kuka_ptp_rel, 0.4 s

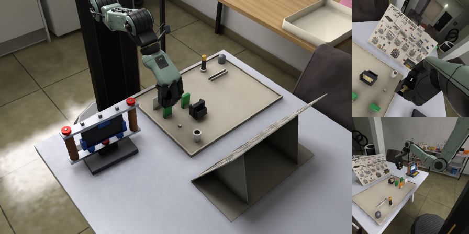R joints -27 8 106 5 -79 -8, 537 279 950, -2 -1 -100, 81 58 -2, 26, tips 20 34 148, 31 79 150, 7 79 150, -13 52 68. Torso joints 760. Base. Camera 1455 265 1778, -70 3 -71, 4 100 1

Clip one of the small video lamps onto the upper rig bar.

PTP_REL {A1 10.35, A2 2.61, A3 6.79, A4 5.25, A5 -10.69, A6 -6.65}
GRIP(10.9)
